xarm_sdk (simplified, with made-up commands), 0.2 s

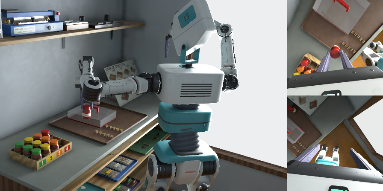R 436 -63 1278, 0 0 -100, 0 -100 0, 128. L 210 523 1028, 1 0 -100, 6 -100 0, 40. Base. Camera -1414 636 1679, 91 -25 -33, -23 -97 8
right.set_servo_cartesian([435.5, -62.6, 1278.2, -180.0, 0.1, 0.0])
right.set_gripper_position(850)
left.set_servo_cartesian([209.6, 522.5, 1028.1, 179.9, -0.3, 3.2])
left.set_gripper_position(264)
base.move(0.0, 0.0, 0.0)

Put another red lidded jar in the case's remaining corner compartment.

right.set_servo_cartesian([435.6, -63.1, 1277.9, -180.0, 0.0, 0.0])
left.set_servo_cartesian([167.7, 556.5, 1028.9, 180.2, -0.1, 3.3])
left.set_gripper_position(2)
base.move(0.0, 0.1, 0.0)
